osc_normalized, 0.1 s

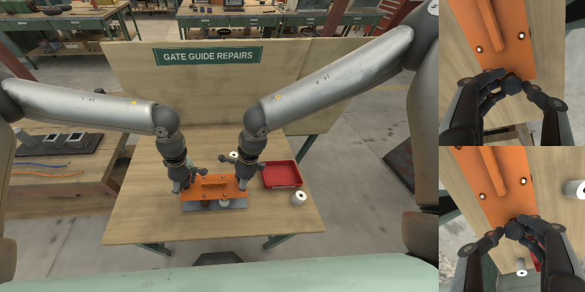R 412 -110 968, 0 0 -100, 97 -25 0, 35, tips 0 -22 144, 23 18 145, 0 31 148, -23 19 146. L 417 111 967, 0 1 -100, -93 36 1, 35, tips 0 26 145, 23 -19 145, 0 -27 147, -23 -17 145. Base. Camera 132 -5 1523, 64 -4 -77, -6 -100 0

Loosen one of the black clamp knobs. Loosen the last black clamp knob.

[0.000, 0.004, -0.002, -0.002, 0.002, -0.299, 0.33, 0.000, -0.023, 0.000, 0.000, 0.026, 0.003, 0.000, 0.020, -0.003, 0.000, 0.027, 0.000, 0.000, 0.004, 0.000, -0.002, 0.001, -0.305, 0.33, 0.000, 0.021, 0.000, 0.000, -0.026, 0.003, 0.000, -0.018, 0.000, 0.000, -0.029, 0.003, 0.000, 0.000, 0.000]
